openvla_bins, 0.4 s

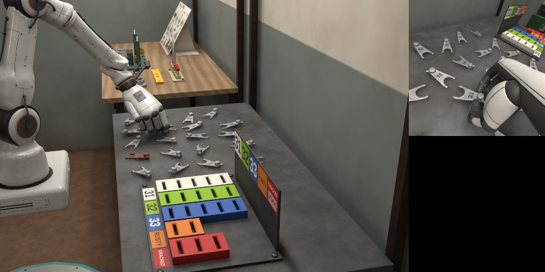R -158 -18 1761, 27 76 59, 56 37 -74, 7, tips 24 45 154, 25 86 156, 9 63 90, -14 60 80, -31 59 73. Base. Camera 665, -2 -92 -38

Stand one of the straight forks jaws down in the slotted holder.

137 114 100 173 156 161 0 129 131 127 129 125 126 128 129 127 128 128 128 128 128 128 128 128 128
